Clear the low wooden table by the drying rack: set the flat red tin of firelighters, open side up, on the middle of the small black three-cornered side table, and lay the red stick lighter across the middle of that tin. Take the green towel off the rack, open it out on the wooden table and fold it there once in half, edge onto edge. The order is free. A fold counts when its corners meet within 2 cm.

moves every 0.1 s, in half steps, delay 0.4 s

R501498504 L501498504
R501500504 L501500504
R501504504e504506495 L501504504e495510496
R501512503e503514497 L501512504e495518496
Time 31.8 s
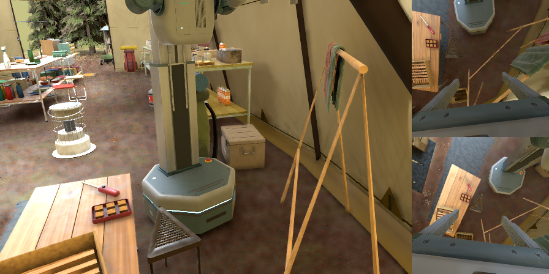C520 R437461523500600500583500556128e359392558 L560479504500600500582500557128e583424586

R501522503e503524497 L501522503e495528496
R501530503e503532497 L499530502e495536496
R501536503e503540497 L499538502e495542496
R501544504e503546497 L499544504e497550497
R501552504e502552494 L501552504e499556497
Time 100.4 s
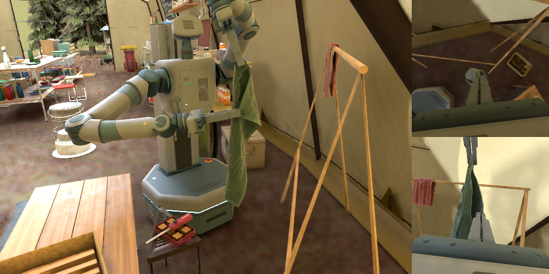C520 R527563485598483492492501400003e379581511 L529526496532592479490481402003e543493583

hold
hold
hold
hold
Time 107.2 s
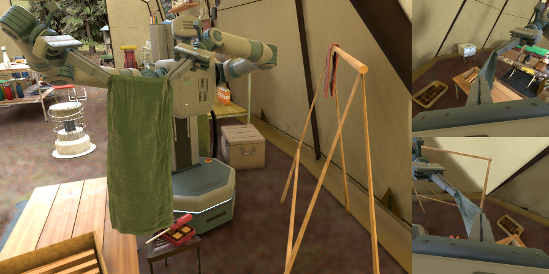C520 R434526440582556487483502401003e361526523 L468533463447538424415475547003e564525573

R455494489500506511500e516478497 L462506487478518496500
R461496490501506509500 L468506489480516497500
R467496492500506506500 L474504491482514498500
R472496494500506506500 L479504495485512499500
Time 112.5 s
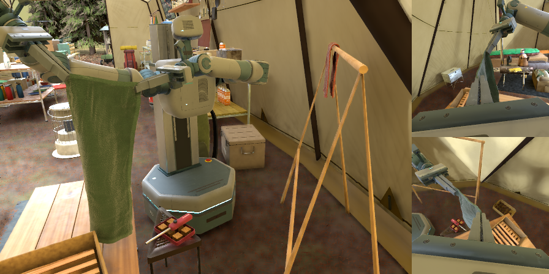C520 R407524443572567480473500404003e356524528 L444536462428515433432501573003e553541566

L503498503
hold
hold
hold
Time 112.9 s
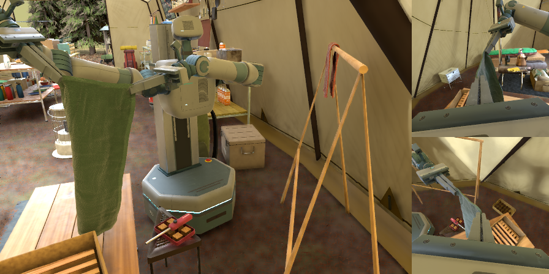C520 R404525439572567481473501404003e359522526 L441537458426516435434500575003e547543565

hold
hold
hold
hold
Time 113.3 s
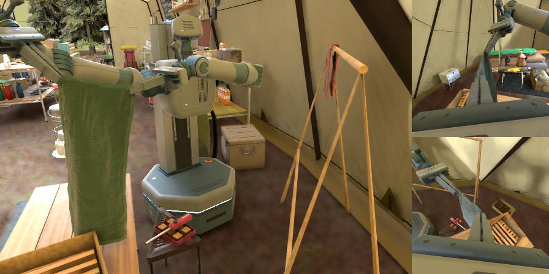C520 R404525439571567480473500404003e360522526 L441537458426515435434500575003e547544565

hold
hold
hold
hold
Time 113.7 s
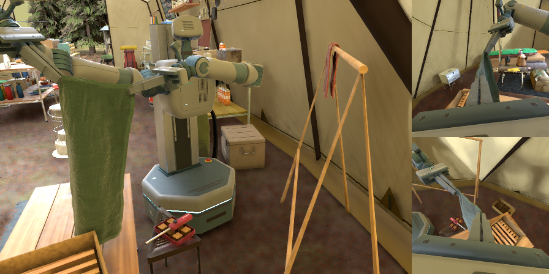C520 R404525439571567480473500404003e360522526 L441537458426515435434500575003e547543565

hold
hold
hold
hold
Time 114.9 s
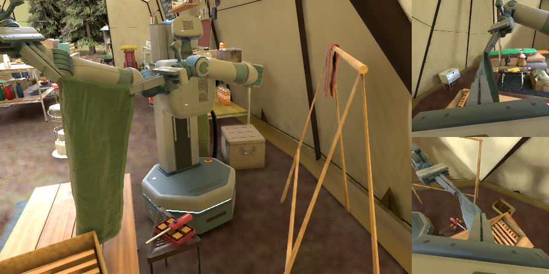C520 R404525439571567480473500404003e360522526 L441537458426515435434500575003e547543565

hold
hold
hold
hold
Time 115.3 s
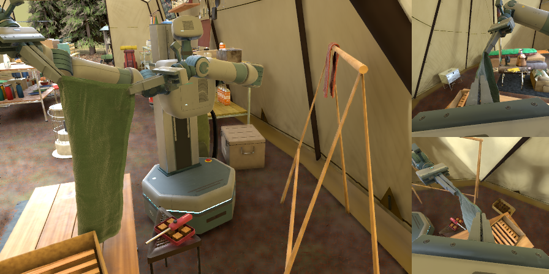C520 R404525439571567480473500404003e360522526 L441537458426515435434500575003e547543565

hold
hold
hold
hold
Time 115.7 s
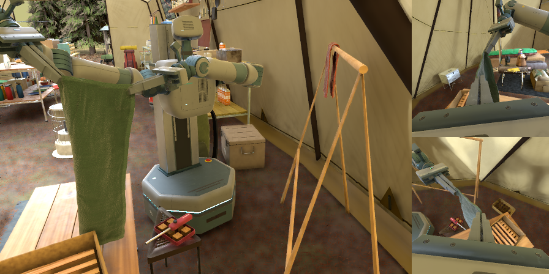C520 R404525439571567480473500404003e360522526 L441537458426515435434500575003e547543565

hold
hold
hold
hold
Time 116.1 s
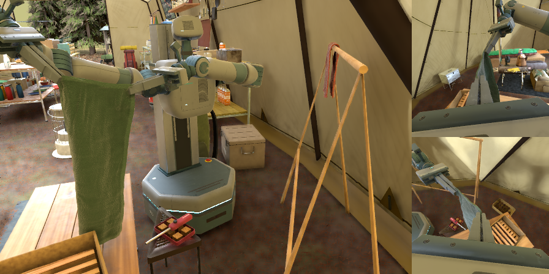C520 R404525439571567480473500404003e360522526 L441537458426515435434500575003e547543565

hold
hold
hold
R497516509500498500500 L500516511501502498500
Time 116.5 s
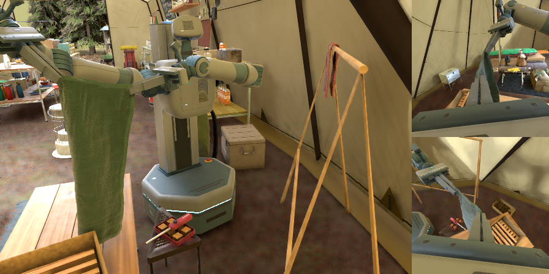C520 R404525439571567480473500404003e360522526 L441537458426515435434500575003e547543565

R495536515500496500500 L498538518503504499500
R486562529499492502500 L491564531503506497500
R481578542499490502500 L482578545503510497500
R472588562499488502500 L474588563502512494500
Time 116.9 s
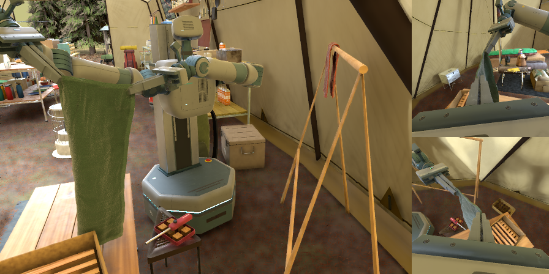C520 R404525439571567480473500404003e360522526 L441537458426515435434500575003e547543565

R465596577501486504500 L466594579502512494500
R459598585501484504500 L461596588505512493500
R458600589501484504500 L457596591505512493500
R458600589501484504500 L457596591505514493500
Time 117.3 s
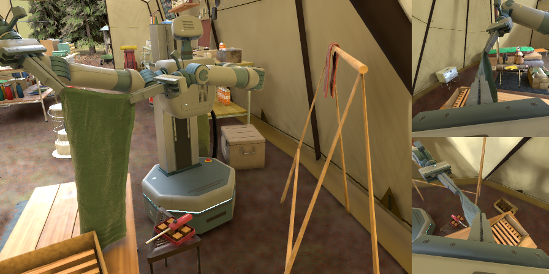C520 R402535443571568483477500403003e354530529 L439546462424517437436500577003e550548565

R458602589501484504500e462600554 L458596589504514495500
R458600589501484504500e464586561 L458596589504514495500
R457600591501484504500 L458596589502514494500
R457600591501484504500e465568575 L456594588502512494500
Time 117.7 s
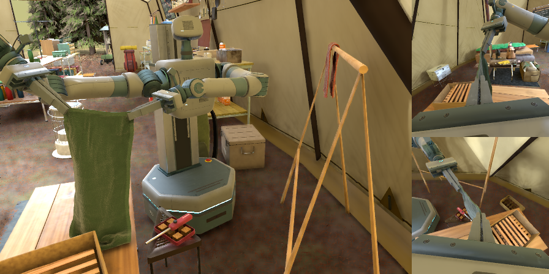C520 R396552456571570489485499401003e344549536 L433563475421521443442501581003e554556565

R457600591501484504500e463548582 L457592587502512494500
R458600589501484504500e461532592 L457590585504512495500
R458598589501484503500e460510594 L460590583504514495500
R456598588501486504500e463502599 L460590583504514495500
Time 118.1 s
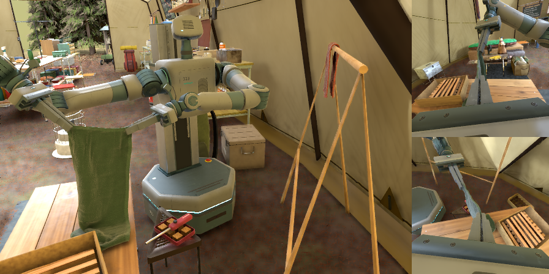C520 R388570471570572495494499400003e337566547 L425580490417525450449502586003e555570567

R457596587501486504500e470504591 L461590582503514492500
R457596587501486504500e479514584 L459588581503512492500
R459598587501486504500e482508583 L459588579502512494500
R459598587501486504500e485506579 L461588582504512495500
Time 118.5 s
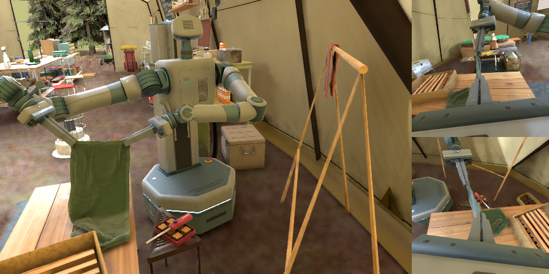C520 R381588486568573501503499400003e330573563 L418597505415528456455501589003e553584570

R459598587501486504500e489512573 L463586580504512495500
R461598588501486504500e495524568 L464584578504510495500
R461598588501488504500e499530570 L466584577502510494500
R462598589499488502500e502530573 L468582578501510496500
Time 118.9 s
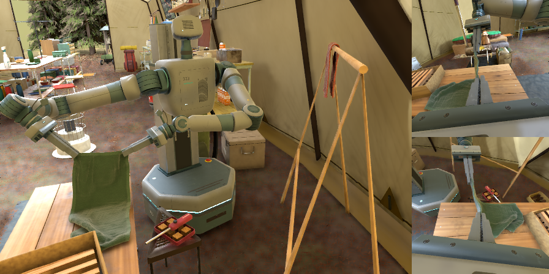C520 R373606501566575507511499401003e325575579 L410613519413532463462502592003e549595573

R466596590499488502500e500512568 L471580577501510496500
R469596589501490504500e498496565 L472578575501510496500
R469594589501490504500 L475574572501508496500
R471584581501492504500 L477566566501508496500e477562543
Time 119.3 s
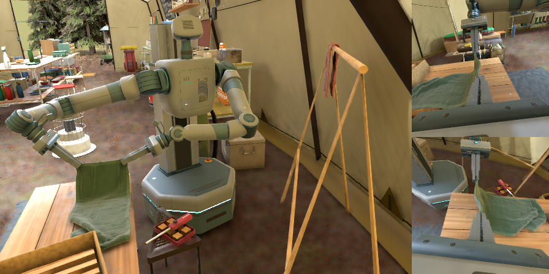C520 R366624516564576512519500402003e324578593 L404629532412535469467501595003e545606577

R475574572499492502500 L481558559501506496500e479556541
R481556555499494502500 L486544546e485540531
R485542542 L491532533501504498500
R494524523 L495520520
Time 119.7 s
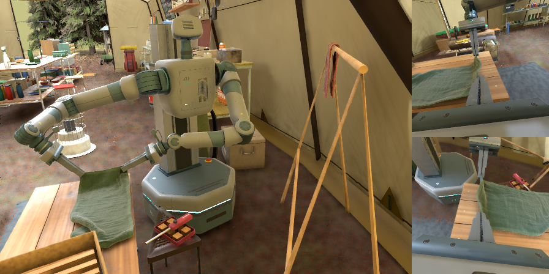C520 R360642532562577516525500403003e324580606 L399643545411537474473501596003e542616583

hold
R499500504499498502500
R499498502
hold
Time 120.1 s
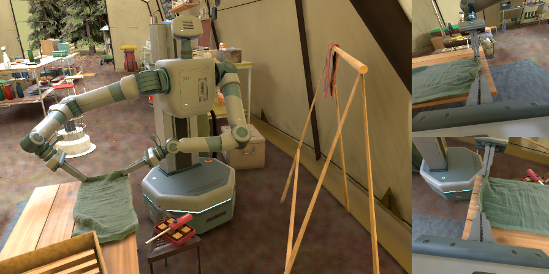C520 R356653543561577518529500404003e325583613 L396652554411539477475501597003e539624589

R502498501500500500533 L499498502500500500533
R502494501 L499494502
R500488500 L501490503
R492474499e492474493 L508476503
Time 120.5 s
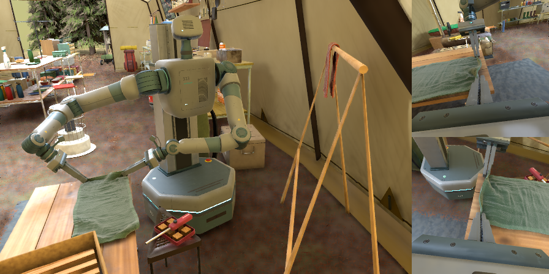C520 R356655544560578518529500404003e325583614 L396654555411539478476501597003e539625589

R486464497e488456487 L515464505
R482456496e488452487 L519456507
R484458497 L517458506
R490470499 L511470504
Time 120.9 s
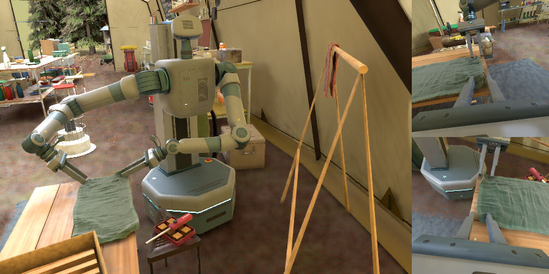C520 R356654544560578518529500404036e325582614 L395653555411539478476500597036e539625589

hold
L501494503
hold
hold
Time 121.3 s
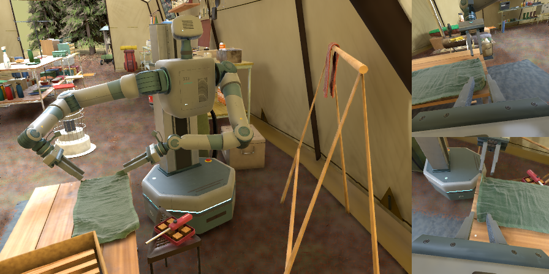C520 R354649543560578519529500404036e323575613 L398648556411539478476500597036e542623588

R507512498 L492512512
R513526494 L486528523
R515538493 L482538528
R512538496 L486538523
R507534498 L491534514e485534531
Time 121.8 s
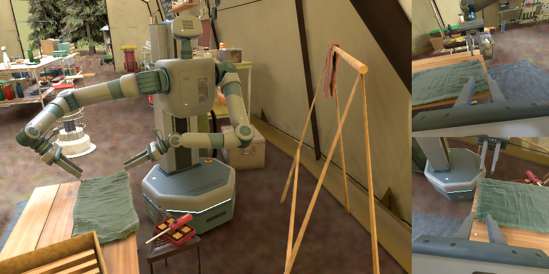C520 R353646543560578518529500404036e323574613 L399645556411539478476500597036e542622588

R503528499500500500500 L497528508e490530528
L499518502e493520519
R500506500 Le497508508
L500502500500500500497
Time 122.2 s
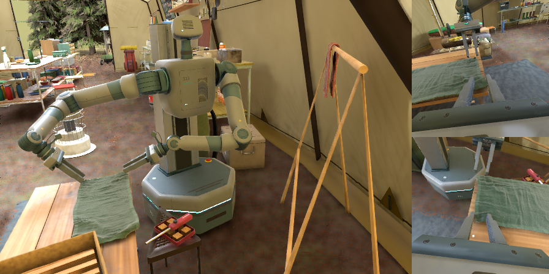C520 R355652542560578519529500404036e323576611 L396651560411539478476500597036e540627592

L502500501
R501502503
R501502503499500502490 L501500503500500500490
R501502503499500502490 L499500502500500500490
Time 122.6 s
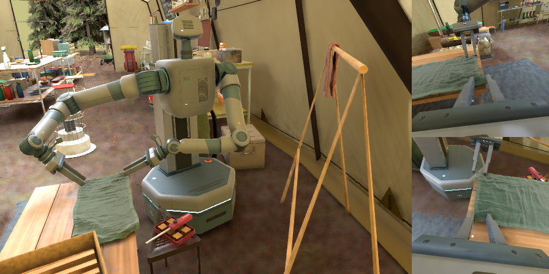C520 R355655541560578519530500404035e324578610 L396654561411539478476501597036e538631596

R501502503502500501490 L499500502500500500490
R499502504502500501490 L499500502500500500490
R499502502502500501490 L499500502501500498493
R501502503500500500490 L499500502501500498493
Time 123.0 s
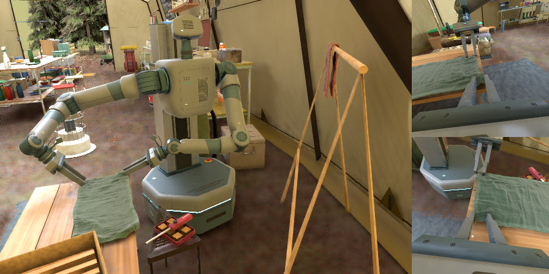C520 R355655541560578518530500404027e324578610 L396655560411539478476501597023e539631596

hold
R501502504499500502492
R501502504501500503492
hold
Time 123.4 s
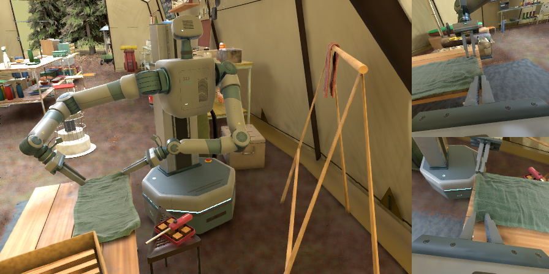C520 R355655541560578519530500405026e324578609 L396655561411539478476501597008e539632596

hold
hold
hold
hold
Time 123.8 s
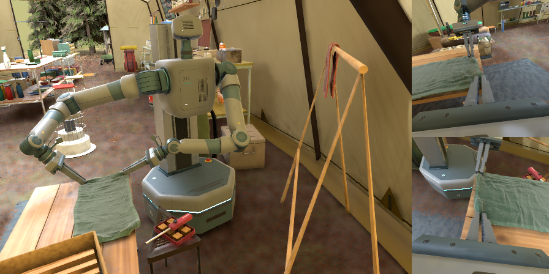C520 R355655541560578518530500405007e324578610 L396655561411539478476501597008e538632596

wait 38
R501480504e501500504 L500478500
R499456504 L500454500499500502500
R499426504499504502500 L498424499499500508500e502482482
R496402505500510506495 L496404501497502514500
R494388504499514508500 L493388495495502520500
R492380504499514510500e496448535 L491380497494504523500
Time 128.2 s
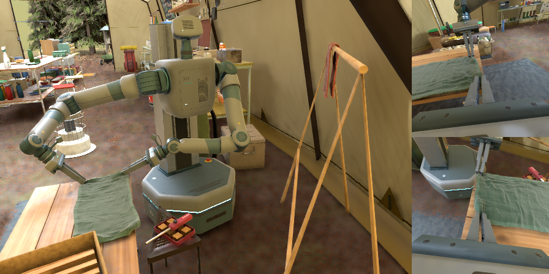C520 R355654541560578519530500405007e324578610 L396653560411539478476501597008e538631596

R492378504499516510500 L491378495495504526500
R492376506499516510500 L493378495494504528500e500482483
R492374506499518510500 L493378495494502528500e497484484
R492374506499518510500 L493378495494502528500e493484485
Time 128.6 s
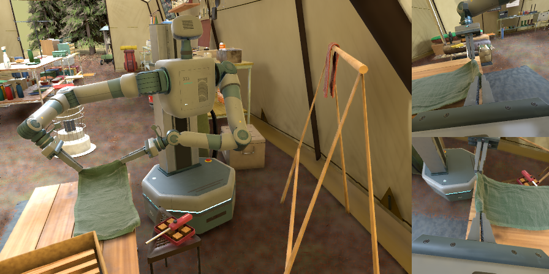C520 R354637542557580515524501403004e323571615 L395636560408531478477500597008e539628593

R492374506499518510500 L492376497494504528500
R490376505499518510500 L493378495493504527500
R490380505499516508500 L493382495493504527500
R492388506499516508500 L495388496493502525500
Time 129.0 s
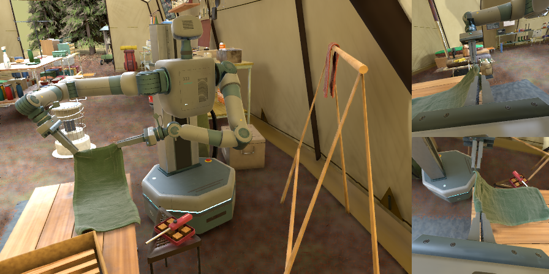C520 R352615542553585508514501401004e323561621 L393615559403515479479500598008e539625590

R494406504498512506500 L497408497495502521500e484486486
R497428503498510506500 L498432499497502516500e491482484
R497458503 L498460499e496484488
Le496492494
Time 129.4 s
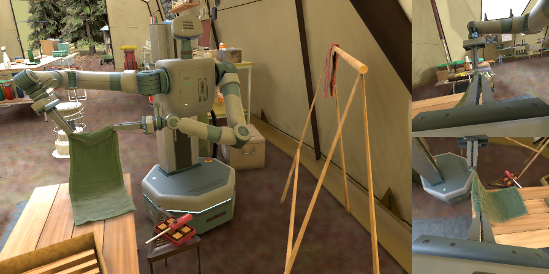C520 R351594543548588503504501400004e323549625 L392594557402499481481500598008e537622587

L499494502499500502500
hold
R502498501
R502498501500502500500
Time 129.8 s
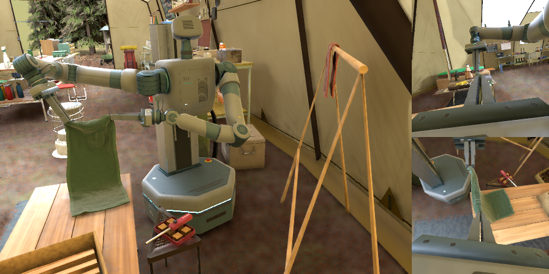C520 R350583543545589499498500400004e324542626 L391583557402490482482500598008e536619585

hold
hold
hold
Le502492494
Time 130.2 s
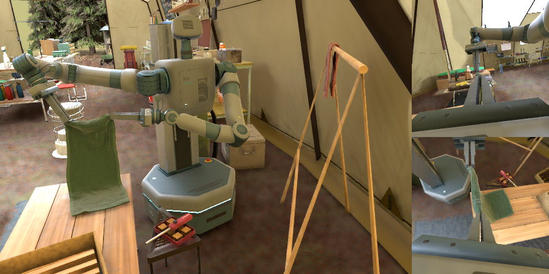C520 R350583543545589499498500400004e324542626 L391582557402490482482500598008e535619585

Le507482487
Le511474481
Le512470479
Le511470481
R499516502500498500500 L499516504501498498500e505488493
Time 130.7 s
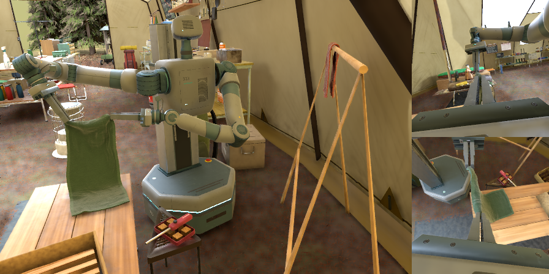C520 R350583543545589499498500400004e324541626 L391582557402490482482500598008e535619585

R496542499500496500500 L494542506502494494500e495512509
R494576494501494498500 L489576507504490489500
R494600487499490496500 L485600505507486486500e479558541
R499612474499488496500 L492612493508484484500e483556543
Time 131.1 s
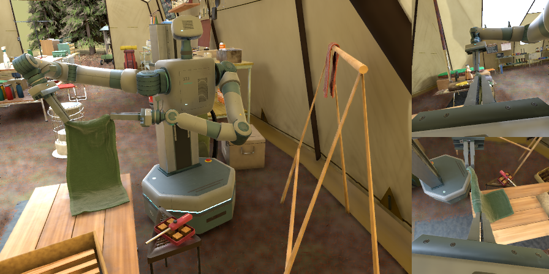C520 R350583543545589499498500400004e324541626 L391582557402490482482500598008e538615582

R506614458499488496500 L500614475509484482500
R518604436501488498500e489552424 L513604450507482479500e496534530
R528594421501488498500 L525594430507482479500e498528525
R534584408499488497500 L531584418507482479500e498520518
